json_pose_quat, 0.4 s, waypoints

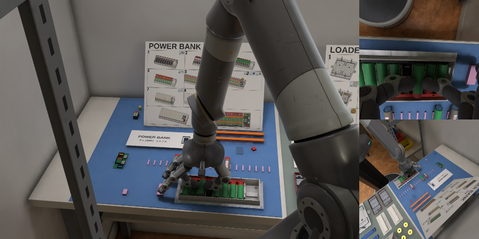R 520 -85 26, 5 5 -100, 72 69 7, 11, tips 0 -19 158, 30 109 169, 0 15 161, -30 109 169. Base. Camera -150 449 860, 67 -47 -57, -60 -79 -5
{"arm": {"position": [0.520, -0.085, 0.026], "rotation": [0.014, 0.390, 0.920, 0.031], "gripper": 0.011, "thumb": [0.000, -0.019, 0.158], "index": [0.030, 0.109, 0.169], "middle": [0.000, 0.015, 0.161], "ring": [-0.030, 0.109, 0.169]}, "base": [0.000, 0.000, 0.000]}

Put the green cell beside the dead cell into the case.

{"arm": {"position": [0.521, -0.085, 0.026], "gripper": 0.008, "thumb": [0.000, -0.018, 0.158], "index": [0.030, 0.110, 0.169], "middle": [0.000, 0.014, 0.161], "ring": [-0.030, 0.108, 0.169]}, "base": [-0.001, 0.000, 0.000]}
